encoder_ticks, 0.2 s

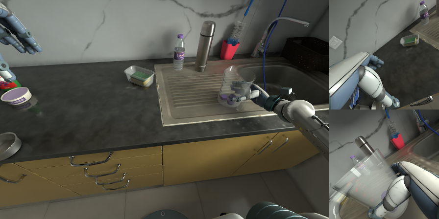R joints 118 113 63 107 -34 -32 29, 522 -431 59, 51 82 -26, 85 -53 0, 93, tips 16 -12 121, 21 106 116, 3 105 122, -13 103 120, -28 99 99. L joints 151 54 81 98 -33 -122 86, 446 203 317, 0 0 -100, -100 0 0, 93, tips 15 10 122, 21 -103 119, 4 -105 123, -13 -106 119, -28 -102 98. Torso joints 637. Camera 128 -18 443, 67 -15 -73, -23 -97 0
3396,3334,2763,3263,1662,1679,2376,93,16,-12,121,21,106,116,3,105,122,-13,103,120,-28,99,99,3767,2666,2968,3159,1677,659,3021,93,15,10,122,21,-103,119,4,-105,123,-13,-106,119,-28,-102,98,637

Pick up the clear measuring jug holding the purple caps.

3327,3325,2856,3291,1580,1699,2472,87,15,35,120,21,85,120,4,83,123,-12,96,122,-28,100,99,3768,2666,2968,3159,1678,658,3021,93,15,10,122,21,-103,119,4,-105,123,-13,-106,119,-28,-102,98,637
